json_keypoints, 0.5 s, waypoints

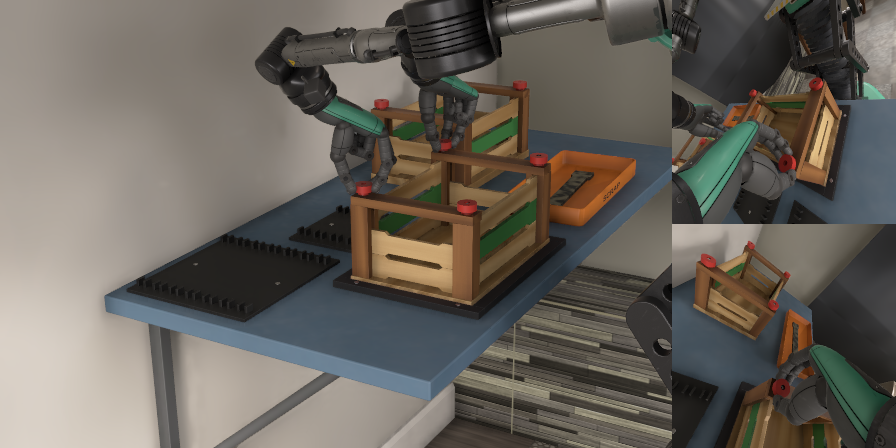R 521 -129 155, 0 -1 -100, -18 -98 1, 19, tips 13 30 123, 24 63 124, 6 64 125, -10 43 56, -22 42 51. L 521 122 157, 1 -2 -100, 67 74 -1, 18, tips 16 -31 124, 24 -64 125, 6 -65 124, -10 -43 56, -22 -42 51. Base. Camera -284 1435 667, 51 -79 -35, -84 -54 -3
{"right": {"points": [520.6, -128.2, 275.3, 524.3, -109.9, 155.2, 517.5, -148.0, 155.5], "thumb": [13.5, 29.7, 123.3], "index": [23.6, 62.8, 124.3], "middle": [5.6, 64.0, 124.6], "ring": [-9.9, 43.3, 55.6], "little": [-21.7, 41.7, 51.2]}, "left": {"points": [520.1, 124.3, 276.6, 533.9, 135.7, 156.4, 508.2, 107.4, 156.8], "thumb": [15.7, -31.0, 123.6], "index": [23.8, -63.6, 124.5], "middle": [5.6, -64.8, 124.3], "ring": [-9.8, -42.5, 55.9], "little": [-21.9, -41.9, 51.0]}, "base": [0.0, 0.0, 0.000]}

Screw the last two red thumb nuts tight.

{"right": {"points": [522.0, -128.9, 276.3, 524.4, -117.6, 156.2, 518.3, -141.0, 156.3], "thumb": [17.7, 49.3, 116.8], "index": [22.5, 53.6, 121.5], "middle": [5.4, 53.6, 120.4], "ring": [-10.0, 43.6, 55.3], "little": [-21.3, 41.6, 51.4]}, "left": {"points": [521.6, 122.1, 278.6, 530.3, 128.0, 158.5, 513.5, 112.0, 158.7], "thumb": [14.0, -51.0, 116.6], "index": [22.5, -54.4, 121.4], "middle": [5.5, -55.0, 120.2], "ring": [-9.9, -42.7, 55.6], "little": [-21.6, -41.9, 51.1]}, "base": [-0.1, 0.0, 0.000]}
